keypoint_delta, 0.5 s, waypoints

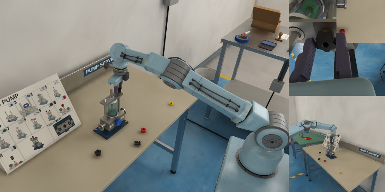R -86 740 1073, -3 100 1, 43 1 90, 32. Base. Camera 1752, 3 59 80, 100 -5 0

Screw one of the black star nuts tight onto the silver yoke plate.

R507500487483500538527500471 B500500500
